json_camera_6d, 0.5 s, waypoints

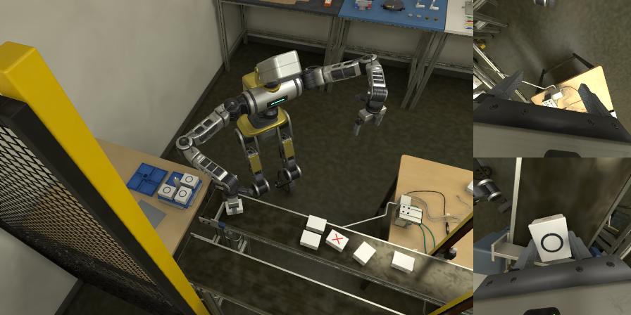R -13 232 1606, 8 60 80, 14 79 -60, 59. L 601 -138 1543, 8 60 80, 90 -39 20, 110. Base. Camera 1456, -8 -60 -80
{"right": {"position": [-0.013, 0.232, 1.606], "rotation": [0.987, -0.161, 0.022, 0.142, 0.786, -0.601], "gripper": 0.059}, "left": {"position": [0.601, -0.138, 1.543], "rotation": [-0.426, -0.703, 0.569, 0.901, -0.386, 0.198], "gripper": 0.110}, "base": [0.000, 0.000, 0.000]}

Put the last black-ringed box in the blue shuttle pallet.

{"right": {"position": [-0.031, 0.185, 1.555], "rotation": [0.979, -0.196, 0.047, 0.184, 0.777, -0.602], "gripper": 0.050}, "left": {"position": [0.601, -0.138, 1.543], "rotation": [-0.426, -0.703, 0.569, 0.901, -0.386, 0.198], "gripper": 0.110}, "base": [0.000, 0.000, 0.000]}
